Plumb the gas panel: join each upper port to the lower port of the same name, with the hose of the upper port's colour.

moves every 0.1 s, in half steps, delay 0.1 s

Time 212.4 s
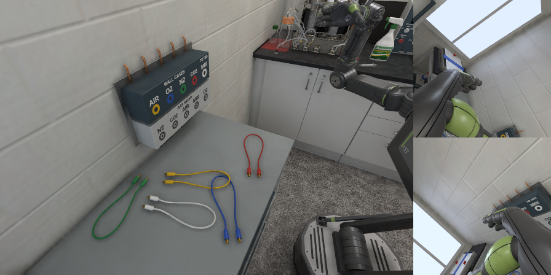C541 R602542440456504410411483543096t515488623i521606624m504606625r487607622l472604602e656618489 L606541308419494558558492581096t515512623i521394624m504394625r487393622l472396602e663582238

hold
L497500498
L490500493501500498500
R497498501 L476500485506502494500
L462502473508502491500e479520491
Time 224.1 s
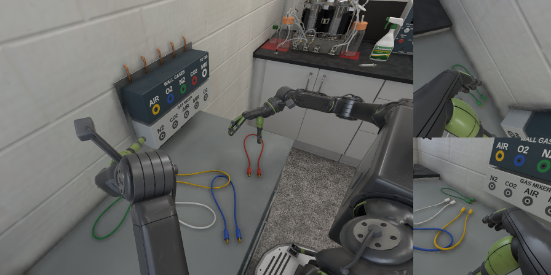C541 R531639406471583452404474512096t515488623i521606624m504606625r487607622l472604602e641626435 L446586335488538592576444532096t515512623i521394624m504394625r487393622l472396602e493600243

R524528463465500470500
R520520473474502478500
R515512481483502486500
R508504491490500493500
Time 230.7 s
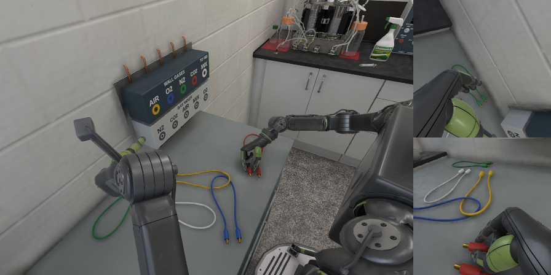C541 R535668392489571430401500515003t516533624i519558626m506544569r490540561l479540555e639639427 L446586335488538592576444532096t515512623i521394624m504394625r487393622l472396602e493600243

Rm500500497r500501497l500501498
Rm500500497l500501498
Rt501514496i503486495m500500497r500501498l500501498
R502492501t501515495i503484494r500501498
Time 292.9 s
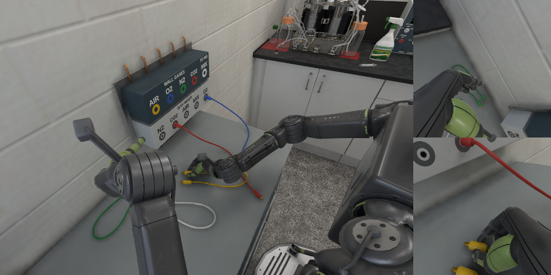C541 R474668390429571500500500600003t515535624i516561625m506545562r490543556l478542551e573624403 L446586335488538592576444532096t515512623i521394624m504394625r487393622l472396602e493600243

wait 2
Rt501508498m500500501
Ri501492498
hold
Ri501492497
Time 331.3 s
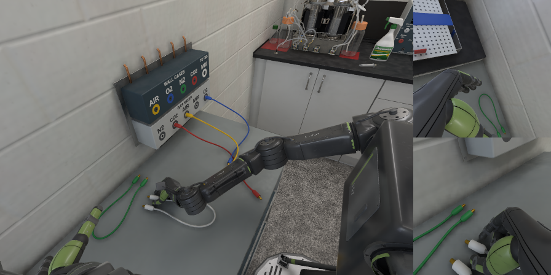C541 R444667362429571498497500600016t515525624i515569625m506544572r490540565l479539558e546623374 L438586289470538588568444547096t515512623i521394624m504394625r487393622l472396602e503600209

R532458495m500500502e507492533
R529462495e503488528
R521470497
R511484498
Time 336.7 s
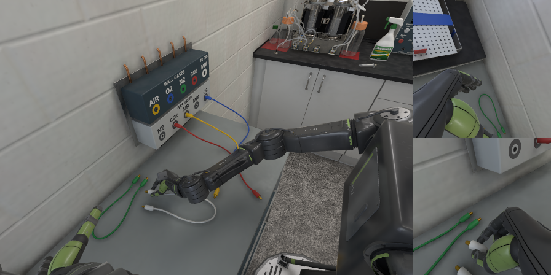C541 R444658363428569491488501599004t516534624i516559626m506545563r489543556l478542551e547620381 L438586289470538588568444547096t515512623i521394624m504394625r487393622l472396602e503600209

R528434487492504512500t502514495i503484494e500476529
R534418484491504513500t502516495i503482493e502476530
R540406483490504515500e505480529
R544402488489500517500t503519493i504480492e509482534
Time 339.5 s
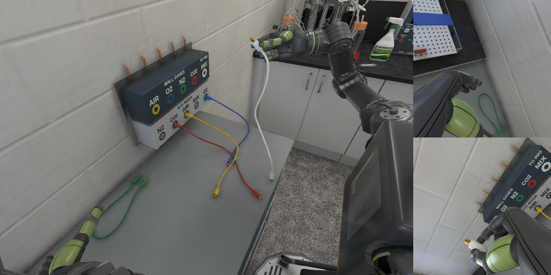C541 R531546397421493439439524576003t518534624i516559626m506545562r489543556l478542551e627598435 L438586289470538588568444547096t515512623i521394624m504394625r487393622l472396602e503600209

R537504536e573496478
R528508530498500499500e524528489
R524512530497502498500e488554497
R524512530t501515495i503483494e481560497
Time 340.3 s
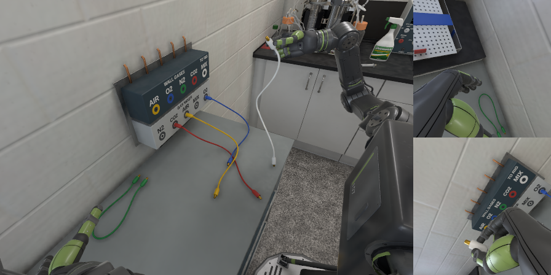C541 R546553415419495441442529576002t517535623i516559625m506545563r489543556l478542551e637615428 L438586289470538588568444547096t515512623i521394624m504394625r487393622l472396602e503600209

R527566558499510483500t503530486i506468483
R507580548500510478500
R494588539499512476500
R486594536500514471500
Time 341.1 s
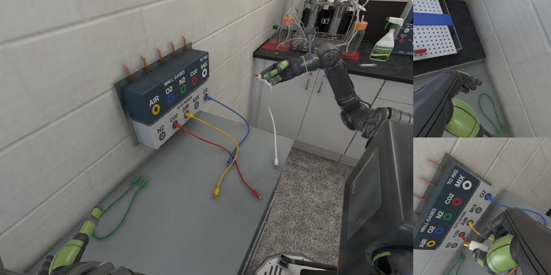C541 R542592435413524457471546584002t515535623i517559626m506545563r489543556l478542551e641627422 L438586289470538588568444547096t515512623i521394624m504394625r487393622l472396602e503600209

R442578524494524477500
R433572523494526477500
R428570523492526478500t507529486i505468483e454466530
R430568524492526478500e424498522
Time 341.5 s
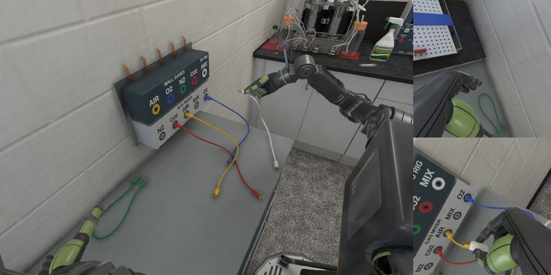C541 R530607440412536469492552585002t515535623i517559626m506545563r489543556l478542551e639621425 L438586289470538588568444547096t515512623i521394624m504394625r487393622l472396602e503600209

R427566522495526478500
R426556519501524479500
R428544516509522479500
R431536515517518478500
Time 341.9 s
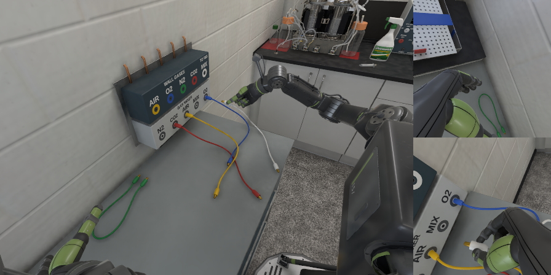C541 R515622445414549485515553583002t515536623i517559626m506545563r489543556l478542551e621623428 L438586290470538588568444547096t515512623i521394624m504394625r487393622l472396602e503600209

R433528516523516479500
R433522519521512482500
R437518521515508488500
R446516525509504494500
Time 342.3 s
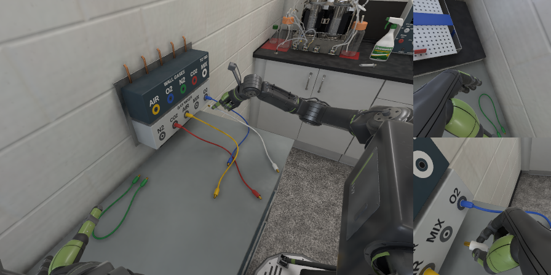C541 R500629450422562501531537588002t516536623i517559626m506545563r489543556l478542551e600624426 L438586289470538588568444547096t515512623i521394624m504394625r487393622l472396602e503600209

R457512522505502496500
R472506518
R485502512t507528487i505469484
R494500506t506520492i503477490m500500499
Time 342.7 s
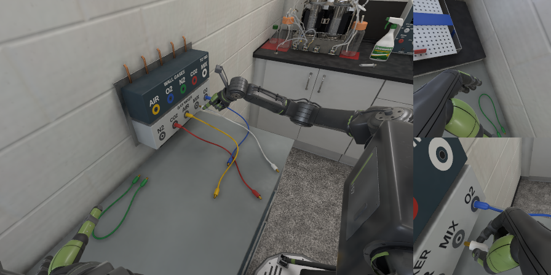C541 R491632455424564504533533588002t516535623i517559626m506545563r489543556l478542551e589623423 L438586289470538588568444547096t515512623i521394624m504394625r487393622l472396602e504600209

Rt505512496i501485494
Ri501484494
hold
Ri502485495
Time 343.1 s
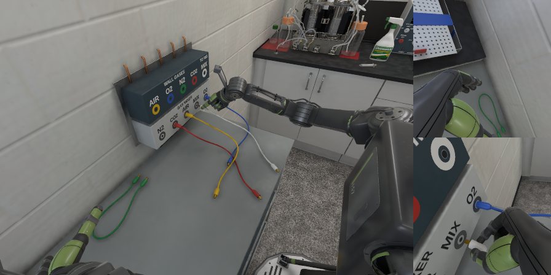C541 R491632455423564504533534588003t519534624i516559626m506545562r489543556l478542551e589623423 L438586289470538588568444547096t515512623i521394624m504394625r487393622l472396602e504600208

hold
hold
R502496501498500496500t500512497i502486495m500500501
R498496503495498492500t500511497
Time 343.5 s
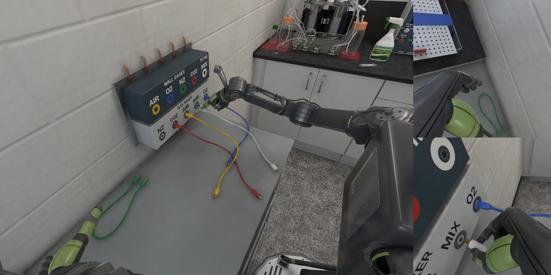C541 R491632455424564504533534588003t519534624i516559626m506545562r489543556l478542551e589623423 L438586289470538588568444547096t515512623i521394624m504394625r487393622l472396602e504600209

R495494504491496487500
R492494505489494484500i502487495
R491494506491496487500t501511497e474472500
R490498508
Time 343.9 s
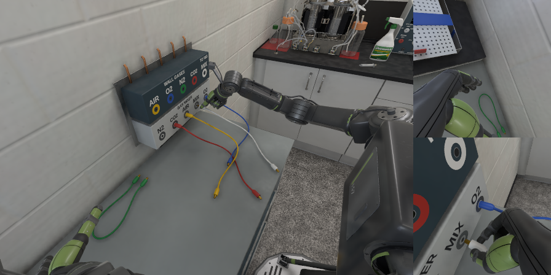C541 R489632456431572497534536587003t518534624i516559625m506545563r489543556l478542551e583618423 L438586289470538588568444547096t515512623i521394624m504394625r487393622l472396602e504600209

R493498507
R495498504
R499496502500500500500
Rt501514495i502486495
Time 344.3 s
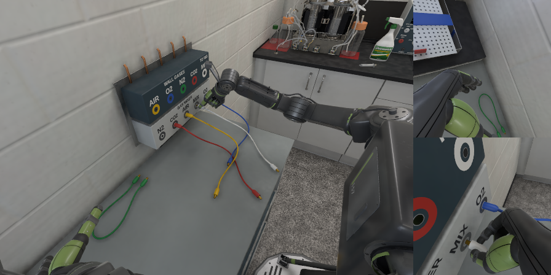C541 R488632457431573497534536587004t517533624i516558625m506545563r489543556l478542551e581617422 L438586289470538588568444547096t515512623i521394624m504394625r487393622l472396602e504600208

Rt501517494i503484494
Rt502519493i504481493
Rt502521492i504478491
Rt502523491i503475489
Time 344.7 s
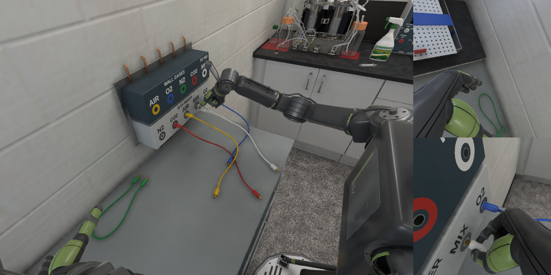C541 R488632457432573497535536587003t517535624i518559626m506545563r489543556l478542551e581617422 L438586289470538588568444547096t515512623i521394624m504394625r487393622l472396602e504600209

R498496499t502523490i502473487
hold
Rt503524490
hold
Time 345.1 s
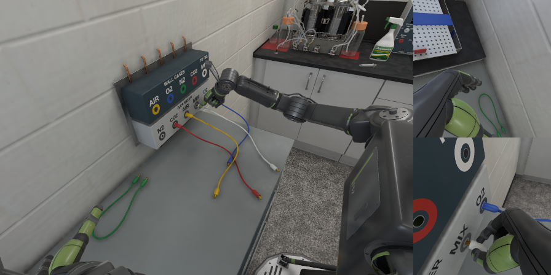C541 R488632457431573497535536587002t517535624i516559626m506545563r489543556l478542551e581617422 L438586289470538588568444547096t515512623i521394624m504394625r487393622l472396602e504600209

hold
R498496499
R497494498
R495494497
R492494497
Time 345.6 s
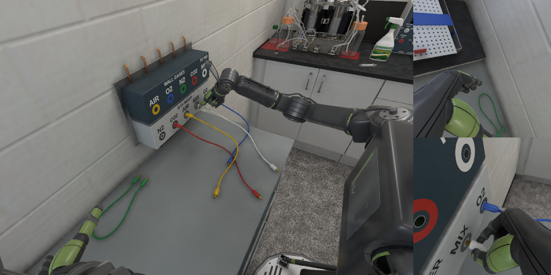C541 R487632457432573497535536587002t517535624i516559626m506545563r489543556l478542551e581617422 L438586289470538588568444547096t515512623i521394624m504394625r487393622l472396602e504600209

R491494499
R491494499
R491496499
hold
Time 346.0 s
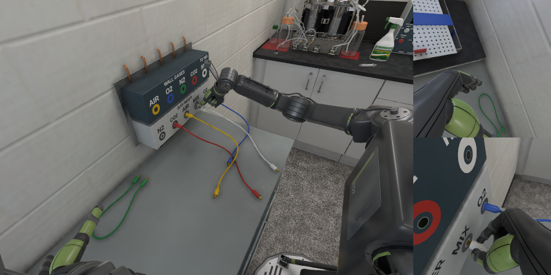C541 R487631457432573497535536586002t516535624i516559626m506545563r489543556l478542551e580616422 L439586289470538588568444547096t515512623i521394624m504394625r487393622l472396602e503600209

R492496497
hold
hold
R493494496
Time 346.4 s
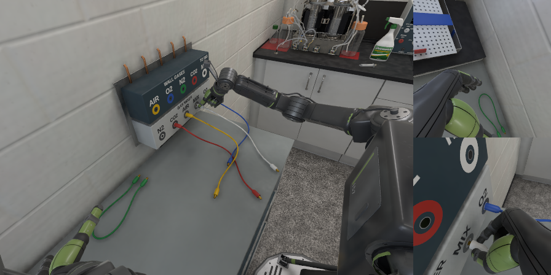C541 R486631458432573497535536586002t517535624i516559626m506545563r489543556l478542551e580616422 L438586290470538588568444547096t515512623i521394624m504394625r487393622l472396602e503600209

R491496496
R489496498
R488496497
hold
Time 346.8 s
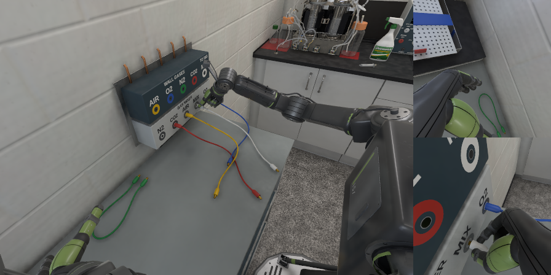C541 R486631458432573497535536586002t516535624i516559626m506545563r489543556l478542551e579616422 L439586289470538588568444547096t515512623i521394624m504394625r487393622l472396602e503600209

hold
R497496498t503521492i504476490
R504498498501500503500t502510497i502489496
R506498499501502506500t500499500i499500500
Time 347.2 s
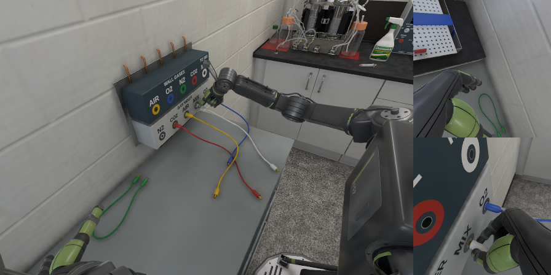C541 R486631458432573497535536586002t517535624i517559626m506545563r489543556l478542551e580616422 L438586289470538588568444547096t515512623i521394624m504394625r487393622l472396602e503600209

R504500498502502508500t499497500i498502500
R508502495506502513500t499496500i499504500
R510502495507504519500t499494500i500506499m500500502r500499502l500499501
R512506496508506524500t499496500i500505499m500498506r500498506l501498505
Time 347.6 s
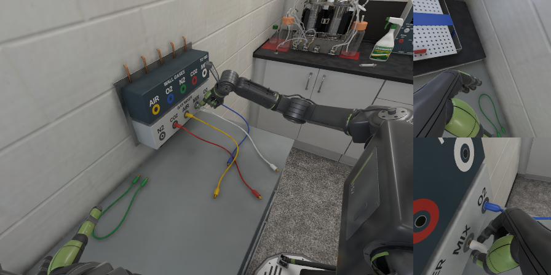C541 R487632457427568501534536587008t516531624i515563626m506545563r489543556l478542551e584620422 L438586289470538588568444547096t515512623i521394624m504394625r487393622l472396602e504600208

R514506497509506527500i500503500m500499504r500499504l500499503
R515508495510508528500m500499507r501497504l501498505
R513506494511508526500i500499500r501498504l501499504
R510506495510506525500m500500505l501499504e534524498
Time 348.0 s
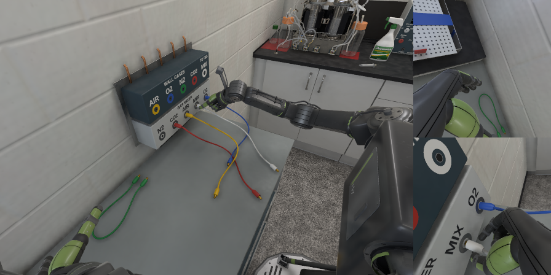C541 R488633457416554508532537587012t516528624i515567625m507543568r490541561l478540555e591626422 L438586289470538588568444547096t515512623i521394624m504394625r487393622l472396602e504600208

R509504497508504522500r500500502e530520498
R508504498506504516500m500500502r499500502e520516494
R506502499504502512500l500500501
hold
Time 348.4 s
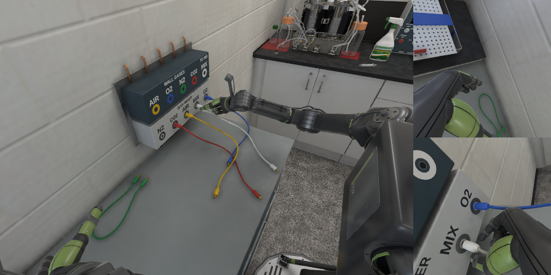C541 R490634456409540514530536589012t516528624i515566625m507543573r490540564l479539559e597631421 L438586289470538588568444547096t515512623i521394624m504394625r487393622l472396602e504600209

Rr500501501
R503498499
hold
R503498499t500503500i500496500
R500498500
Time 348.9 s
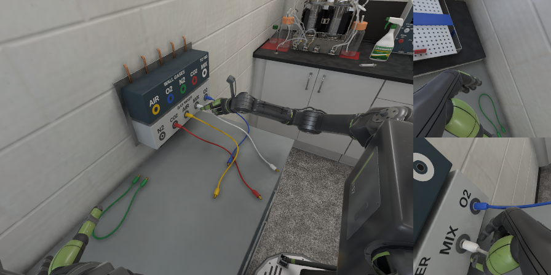C541 R490634456408537515529536589012t516528624i515566625m507543574r490540566l479539560e598632421 L438586289470538588568444547096t515512623i521394624m504394625r487393622l472396602e504600208

R497498501i500496500
R498498499t499503500i500496500
Rt499498500i500496500
Ri501495500
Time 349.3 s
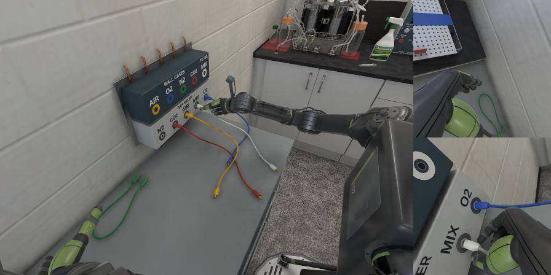C541 R489634456408537514529536589006t515531624i516561625m507543574r490540566l479539560e597632421 L438586289470538588568444547096t515512623i521394624m504394625r487393622l472396602e504600208

R502498501i501495500
Ri500497500
Rt502515496i502486494m500500499r500500499l500500499
Rt503531489i505472486m500500497r500500497l501500497
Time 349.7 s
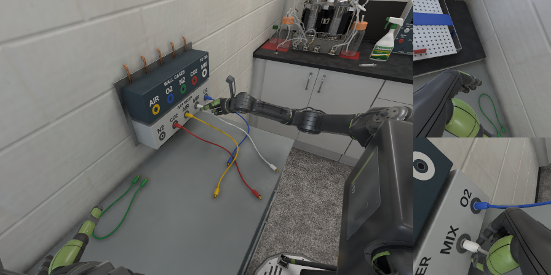C541 R489634456408537515529536589006t515529624i516557626m507543574r490540566l479539560e597632421 L438586289470538588568444547096t515512623i521394624m504394625r487393622l472396602e504600208

Rt504535485i507468481
Rm500500497r500500497l501501497
Rt505535483i507466480m500500497r500500497
Rt505536482i508465479m500500497l500500498
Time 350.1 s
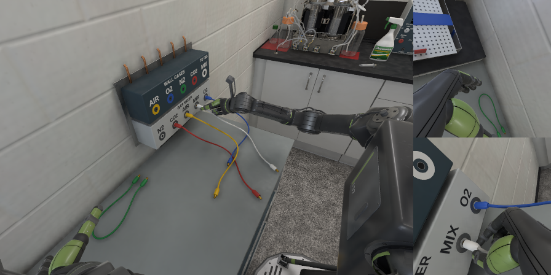C541 R489634456408537514529536589001t515533623i516555625m507543570r490540562l479540556e597632421 L438586289470538588568444547096t515512623i521394624m504394625r487393622l472396602e504600208

Rt505538481i508463477m500500497r500500497l500500498
Ri508462476m500500497l500500498
Rt506538480m500500497r500501497l500501498
hold
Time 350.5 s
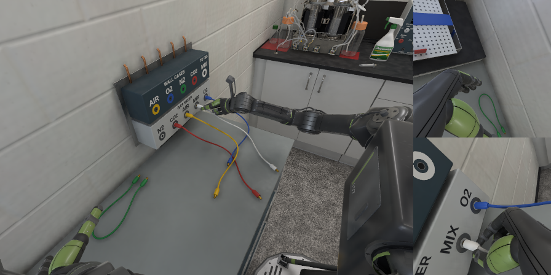C541 R489634456408537514529536589001t515534623i516556625m507544566r490541558l479540553e597632421 L438586289470538588568444547096t515512623i521394624m504394625r487393622l472396602e504600208

Rm500500497r500501498l500501498
R499496502
R498494503
R495494504m500501499r500501499l500501499
R490492505
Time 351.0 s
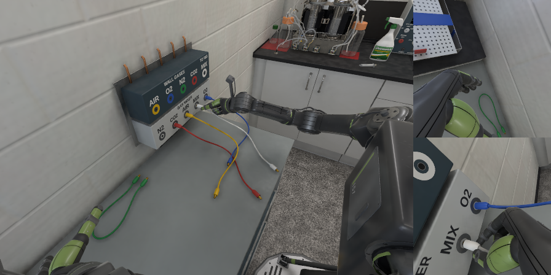C541 R489634456408538515529536589001t514534623i516556625m507544563r490541557l478541551e597632421 L439586289470538588568444547096t515512623i521394624m504394625r487393622l472396602e504600209

R484492506
R481492507r499501499
R477492509
R473492509
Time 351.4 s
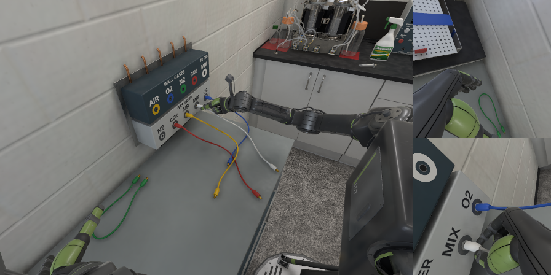C541 R489633457409538515530536589001t510535623i516556625m507545563r490542556l478542551e595631421 L439586289470537588569445547096t515512623i521394624m504394625r487393622l472396602e503600209

R473492509501500503500
R471492508
hold
Rt512537481i509461476r500501500
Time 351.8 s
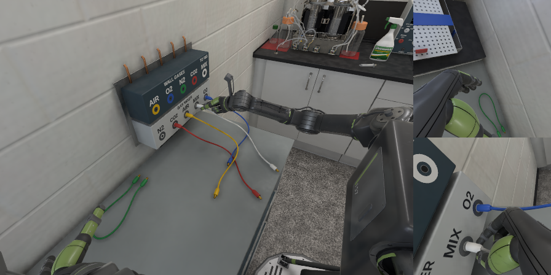C541 R488633457409539515530536588000t507535622i516556625m507545563r490543556l478542551e594631420 L440585289470537588569445547096t515512623i521394624m504394625r487393622l472396602e503600209

hold
hold
R483496504
R487496501
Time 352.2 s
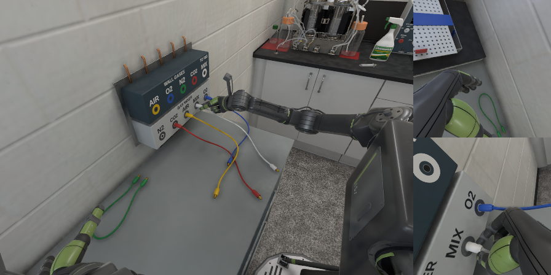C541 R488633458409538516530536588000t506535622i516556625m507545563r490543556l478542551e594631420 L439585289470537588569445547096t515512623i521394624m504394625r487393622l472396602e503600209

R494498498
R502498497
R505498496
R508496495
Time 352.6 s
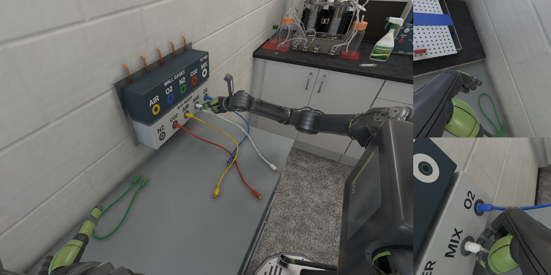C541 R488633457409538515530536588000t508535623i516556625m507545563r490543556l478542551e595631421 L438586289470538588568444547096t515512623i521394624m504394625r487393622l472396602e504600209

hold
hold
Rt511537482
Rt510528488i506472485m500500502r500499502l500499501
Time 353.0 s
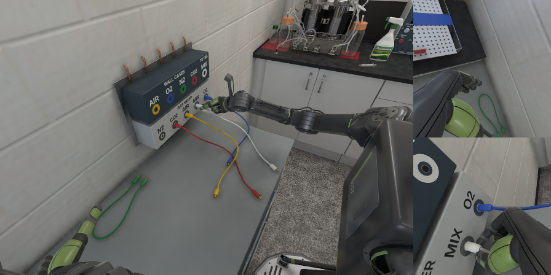C541 R488633457409538515530536589001t509534623i516555625m507545563r490543556l478542551e596631421 L438586289470538588568444547096t515512623i521394624m504394625r487393622l472396602e504600208

Rt507508498i501494497m500499504r500499504l501498505
Rt506493501i499512500m499499509r500497507l501497506
Rt506491501i499514500m499499506r500498507l501498507
Rt506490501i499514500r500499505l500499505
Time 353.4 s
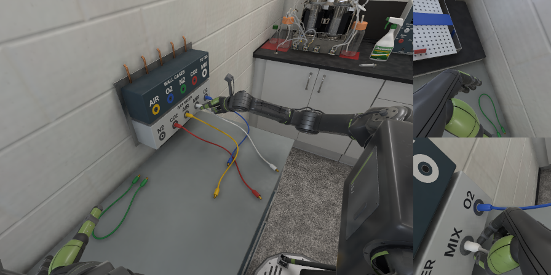C541 R489632457408537515529536589006t513531624i516561625m506543570r490541562l479539556e596632421 L438586289470538588568444547096t515512623i521394624m504394625r487393622l472396602e504600208

Rt501494501i499506501m500500502r500500502
Rt500499500i500501500m500500502r500500502l500500502
Ri500498500m500500502r500500501
Rm500500502l501500501
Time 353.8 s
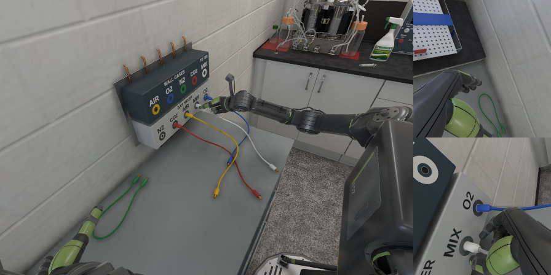C541 R489632457408537515529536589018t516524624i515570625m506543572r490540566l478539560e596632421 L438586289470538588568444547096t515512623i521394624m504394625r487393622l472396602e504600208

hold
R510492499m500501501
R517486499
R531478496l500500499
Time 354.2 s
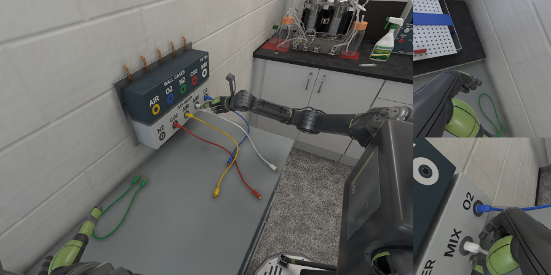C541 R490631457408537515529536589017t515525624i515569625m506543574r490540566l479539561e598631421 L438586289470538588568444547096t515512623i521394624m504394625r487393622l472396602e504600208

R544470490e532488516
R556466484e543486518
R558470480
R546478484
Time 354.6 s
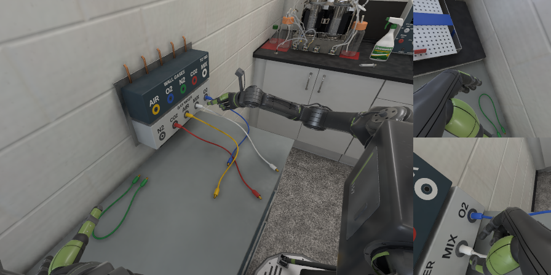C541 R499626454408537515529536589017t515525624i515569625m506544574r490540566l479539560e604630424 L438586289470538588568444547096t515512623i521394624m504394625r487393622l472396602e504600208

R531488489
R516494494
hold
hold
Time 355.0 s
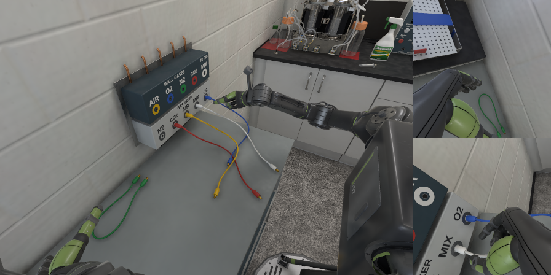C541 R505624452408537515529536589017t515525624i515569625m506544574r490540566l479539560e610629425 L438586289470538588568444547096t515512623i521394624m504394625r487393622l472396602e504600209

hold
B500500499
B501495489
B502488472
B503483458
